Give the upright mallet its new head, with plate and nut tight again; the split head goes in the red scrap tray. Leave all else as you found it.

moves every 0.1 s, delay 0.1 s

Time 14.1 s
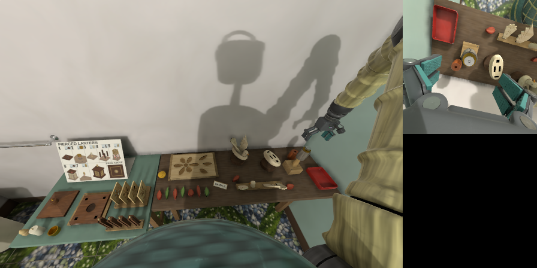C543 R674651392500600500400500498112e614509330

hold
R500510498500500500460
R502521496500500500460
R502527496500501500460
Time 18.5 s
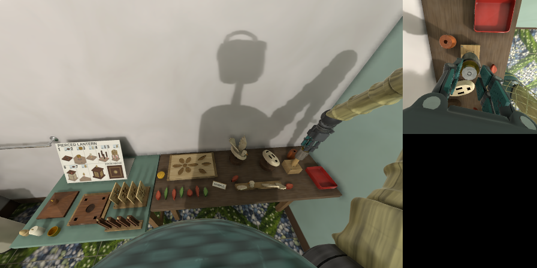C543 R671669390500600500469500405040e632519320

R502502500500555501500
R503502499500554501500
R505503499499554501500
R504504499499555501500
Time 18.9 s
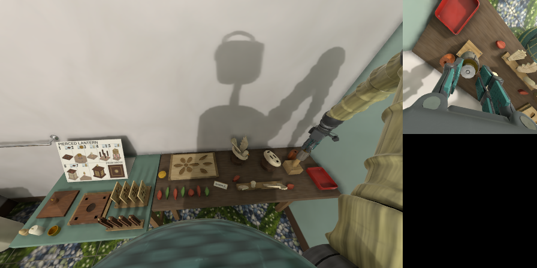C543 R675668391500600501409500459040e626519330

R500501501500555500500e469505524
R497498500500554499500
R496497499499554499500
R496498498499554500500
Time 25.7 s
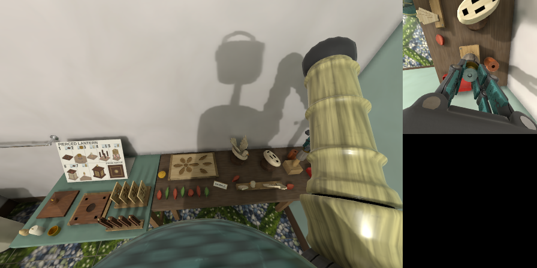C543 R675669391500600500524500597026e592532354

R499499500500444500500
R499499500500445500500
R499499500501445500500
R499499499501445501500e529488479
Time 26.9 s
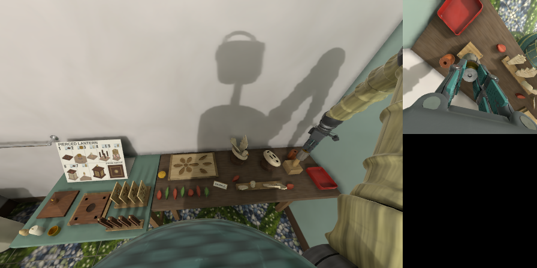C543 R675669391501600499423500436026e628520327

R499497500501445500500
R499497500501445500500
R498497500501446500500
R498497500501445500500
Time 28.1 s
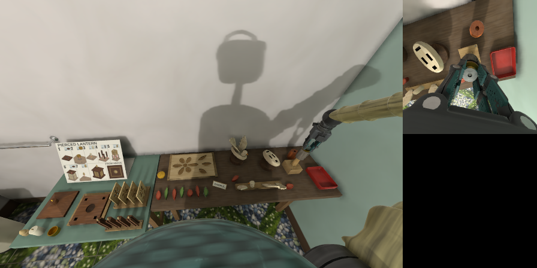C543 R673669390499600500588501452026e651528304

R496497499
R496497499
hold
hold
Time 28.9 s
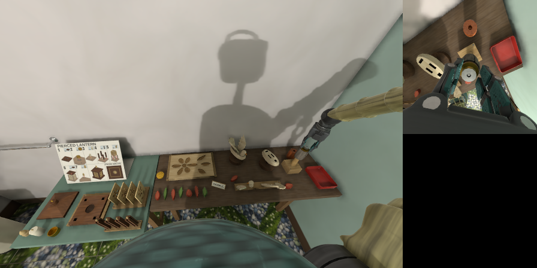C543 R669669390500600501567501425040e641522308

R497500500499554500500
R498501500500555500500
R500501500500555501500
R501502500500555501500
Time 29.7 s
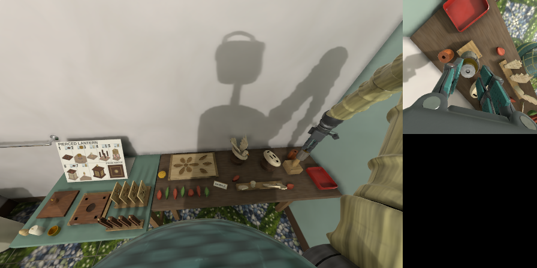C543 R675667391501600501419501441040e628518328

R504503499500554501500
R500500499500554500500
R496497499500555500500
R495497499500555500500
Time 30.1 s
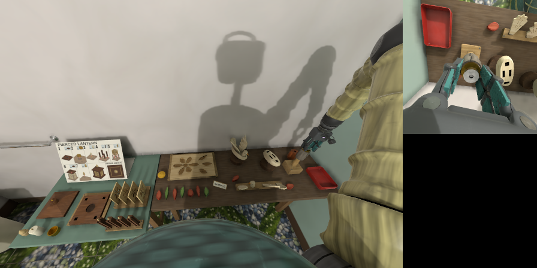C543 R674669390500600500402500520040e614520337

R496497499499554500500e471513522
R498499499499555500500e471517523
R499500500500555500500
R502502500500555500500
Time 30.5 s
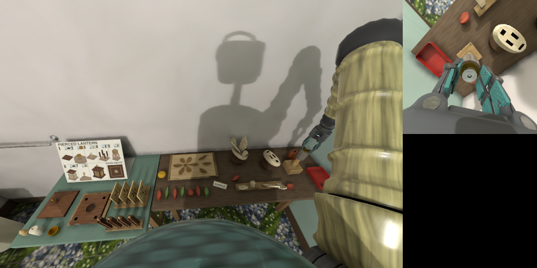C543 R674668391500600500449500586040e602524346

R504503499500555500500
R502502499500555500500e474519517
R498499500500554500500
R497498499500547500477
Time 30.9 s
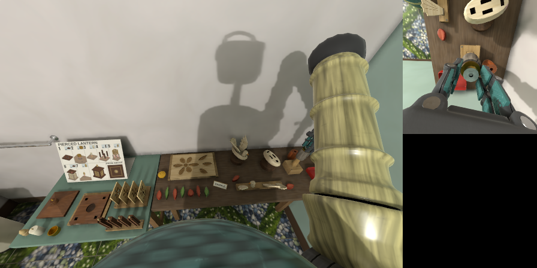C543 R675669391500600500529500596040e591532353

R497497499500508500500e496504503
R499499499500467500500
R502500499500449500500
R501500499500445500500
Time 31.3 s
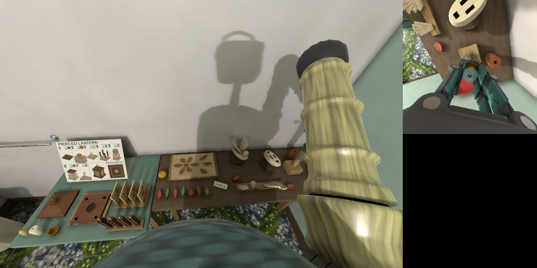C543 R676668391500600500544500590026e590534355

R499500500500444500500e524484484
R498499500500444500500
R499499500500445500500
R499499500500445500500
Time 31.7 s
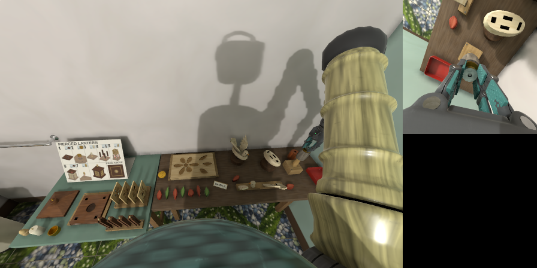C543 R676668390500600499462501592026e601526348

R500499500501445500500
R499499500501445500500e529490479
R499499500501446500500
R499498501500446500500
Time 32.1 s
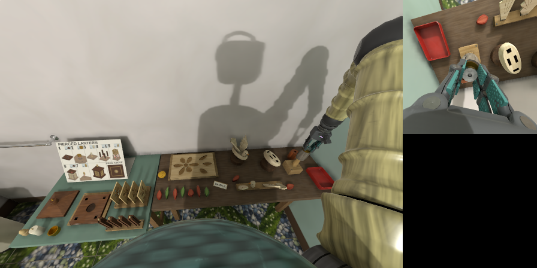C543 R675668391500600500406501534026e612521339

R499498500500445500500
R499498500500445500500
R499498499501445501500e530499477
R499498500501445500500
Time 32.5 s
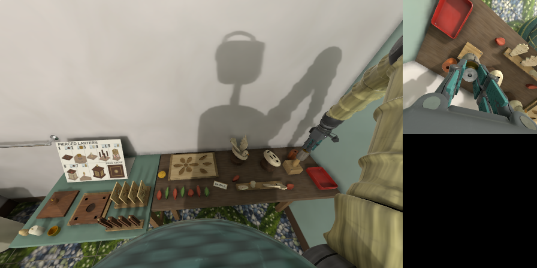C543 R675668391501600499411500454026e625519330

R498498500500445500500
R499498500500445500500
R499497500501445500500
R499497499501446500500
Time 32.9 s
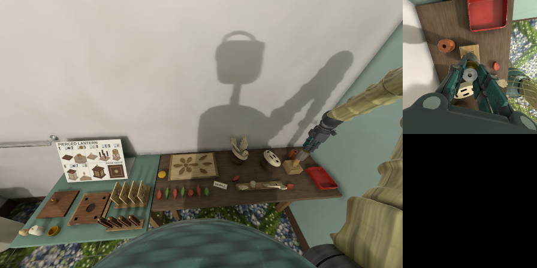C543 R675669390501600499475500403026e637521320

R499497500501445500500
R498497500501445500500
R498497500501445500500
R498497499501449500500
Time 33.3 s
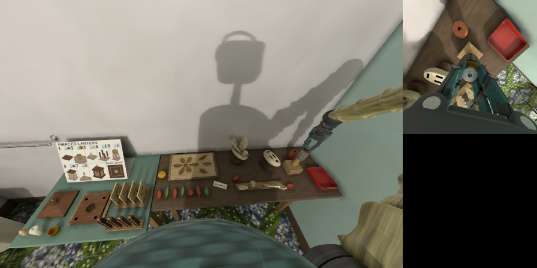C543 R675669390500600500555500416026e648525310

R498497499501468500500
hold
hold
R496497500
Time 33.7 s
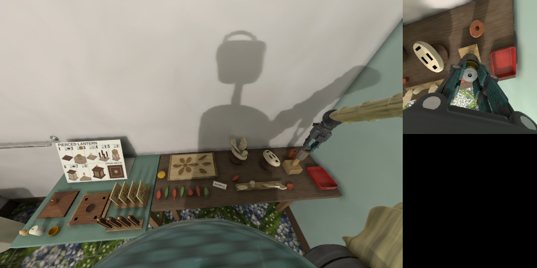C543 R673669390499600500588501453026e653529303

R496497499500504499514
R496497499500523500500e491497511
R496498499500543500500e483494518
R495499500500553500500
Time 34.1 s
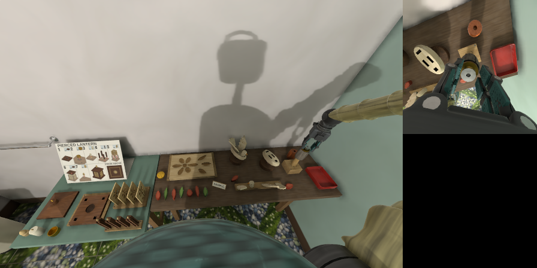C543 R671669390499600500580501440040e647526306

R495499500500555500500
R497498499499555500500
R498500499499555500500
R499501500500555500500
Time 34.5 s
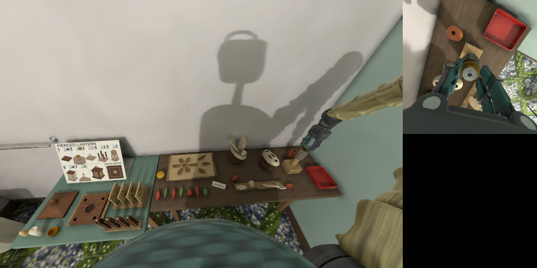C543 R670668390500600500511500401040e635519315

R500502500500555500500
R501502500500555501500
R503503499500555501500
R505503499499554501500e475506525
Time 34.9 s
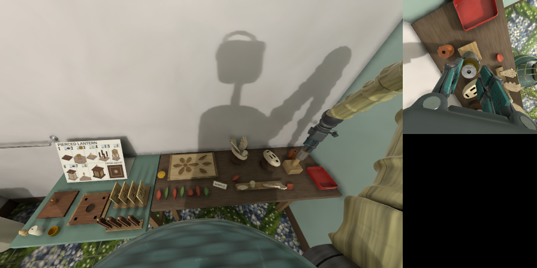C543 R673667390500600500433501426040e629517325

R505504500499554501500
R503503500500555500500
R499500499500555500500
R497497499500554500500
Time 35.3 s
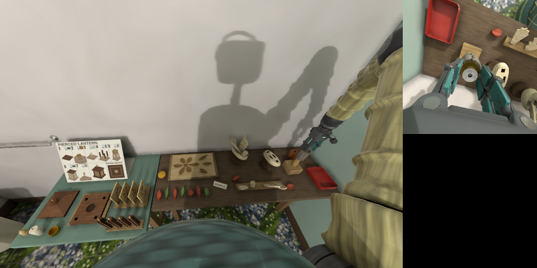C543 R675669390500600500400500499040e617520335

R496497499499554500500
R497499499499555500500
R499500500500554500500e472515521
R501501500500554500500
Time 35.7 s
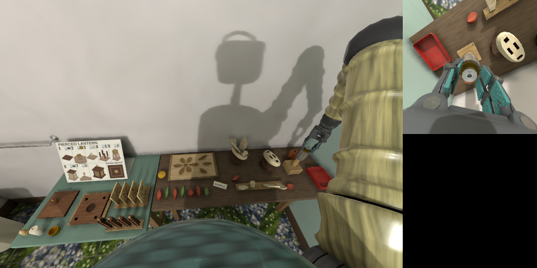C543 R675668391500600500432500574040e606523344

R502501499500555500500
R501501499500555500500
R499499499500555500500
R498499499499555500500e475520516
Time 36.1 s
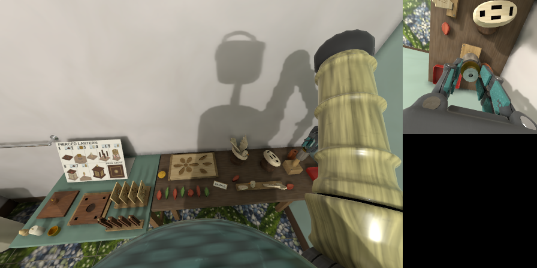C543 R675668391500600500509500600040e594530352

R499499499500547500477
R500500500500508500500e495505503
R500499500500467500500
R500499499500448500500
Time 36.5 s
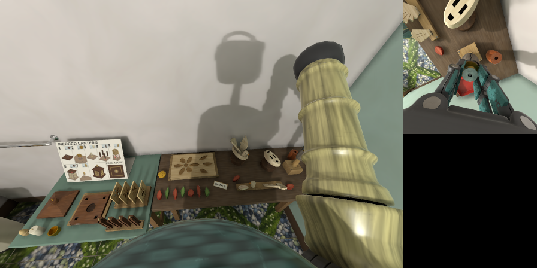C543 R676668390500600500559500581028e588535356

R499499499500445500500e524482485
R499499500500445500500
R499499500500445500500
R499499500500444500500e527485481
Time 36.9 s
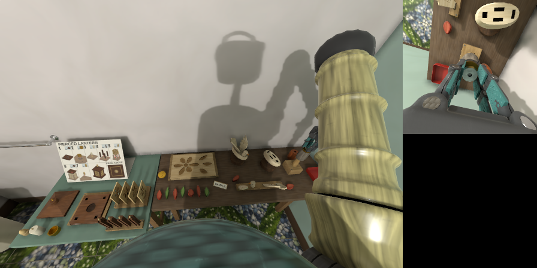C543 R675668391500600499483501599028e597528350

R499499500501445500500
R499498500501445500500
R499498500500445500500e529490479
R499498500500445500500
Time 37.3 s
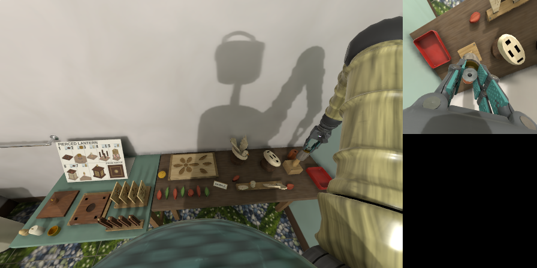C543 R675668391501600500415501553028e609522341

R499498500500446501500e529494479
R499498500501445501500
R499498500501445500500
R499497499500445500500
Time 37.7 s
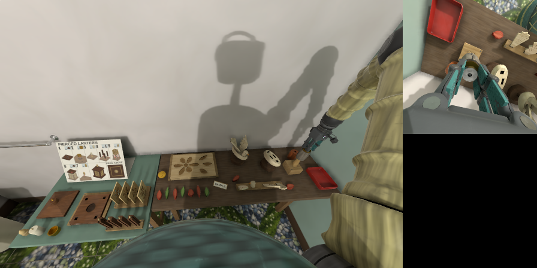C543 R675668391501600500404500472028e621519332

R499497500500446500500
R499497500500446500500e527502477
R499497499501445500500
R498497499501445500500
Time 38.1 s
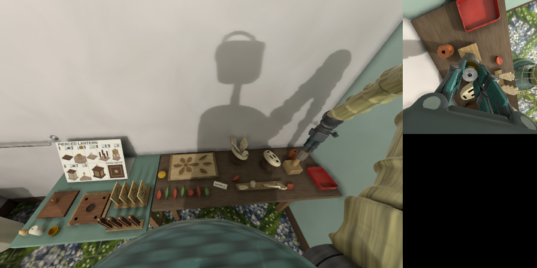C543 R675668391500600499455500410028e634520323

R498497500501445500500e527507477
R499497500501446500500
R499497500501446500500
R498496500501445500500
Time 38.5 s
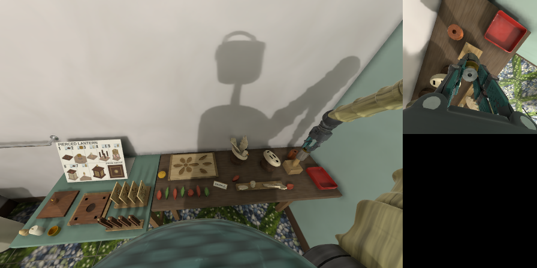C543 R675669390500600500536500407028e645523313

R498496500501449500500
R498497500501468500500
R498497499501489500500
hold
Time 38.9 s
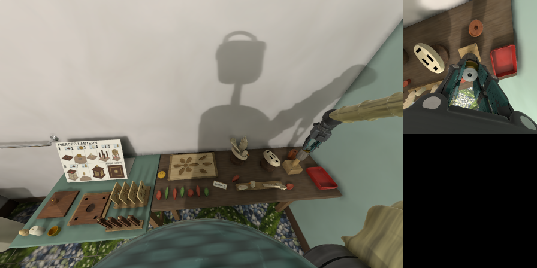C543 R674669391500600500587500451028e653528304

hold
hold
R496497499
hold
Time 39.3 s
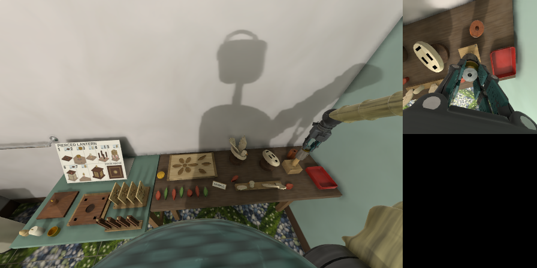C543 R671669390499600500588501452028e650527303

R496497499
hold
R496497499500503500512
R496497499500523500500
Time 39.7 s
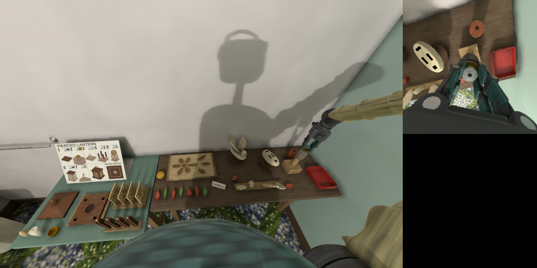C543 R670669390499600500588501452028e647526304

R497497500500544500500
R496499500499553500500
R496501500499554500500
R497500500500555500500
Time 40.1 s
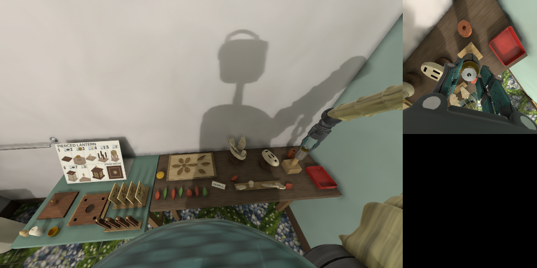C543 R669668390500600500550500414040e639521310

R499500499500555500500
R500501499500555500500
R501503500500555501500
R502503500500554501500e481508523
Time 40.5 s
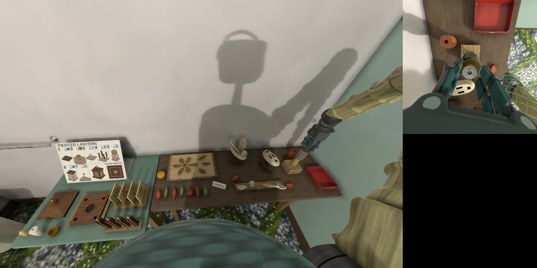C543 R671667390501600500469501405040e631517320

R504503500499554501500
R506503500499554501500
R506504499500555501500
R503503499500555500500
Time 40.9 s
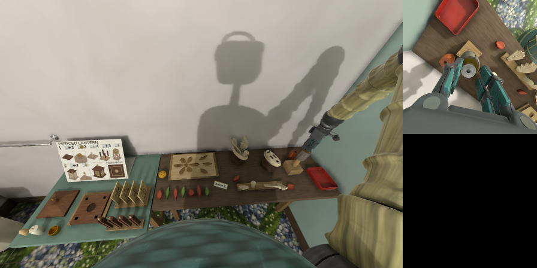C543 R675667391500600500409500458040e625519330

R498499500500555500500
R495497500500555500500
R495497499499555500500e469511524
R496497499499554500500
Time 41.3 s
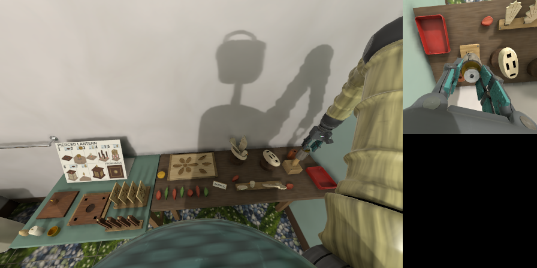C543 R673669390499600500408499540040e609520338

R497499499499555500500
R500501499500555500500
R503502499500555500500
R504503499500554500500e473520519
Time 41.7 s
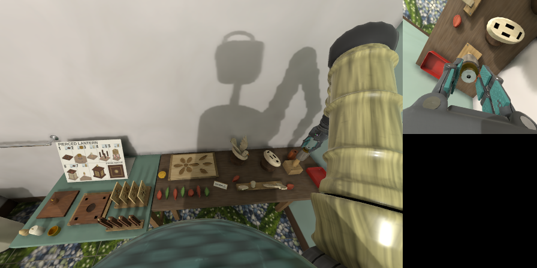C543 R675667391500600500468500595040e601526348

R502502500500554500500
R498499500500555500500
R497497499500547500477
R498497499500509500500
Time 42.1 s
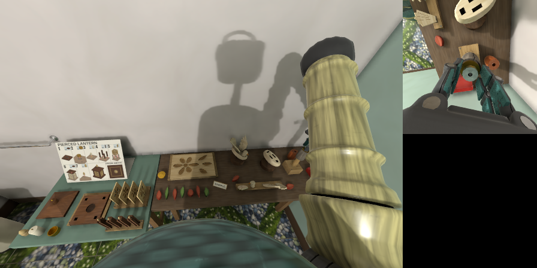C543 R675668390500600500548500588040e588534355

R499499499500467500500e512491493
R502500499500448500500
R501500499500445500500
R498500500500445500500
